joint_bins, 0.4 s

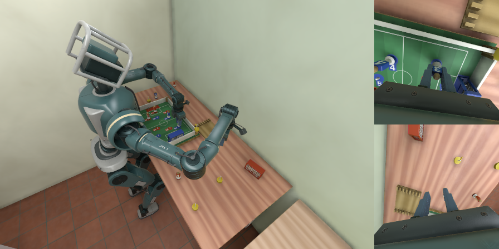R joints 97 68 -90 95 -87 96 -96, 461 -388 209, 1 0 -100, -84 -54 -1, 32. L joints 86 10 -101 94 85 -78 84, 404 -25 67, 0 0 -100, -1 -100 0, 21. Torso joints 389. Base. Camera -17 -766 925, 39 58 -72, 84 -54 1

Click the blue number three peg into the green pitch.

128 127 128 127 128 128 127 74 121 126 124 123 122 133 126 0 128 128 128 128
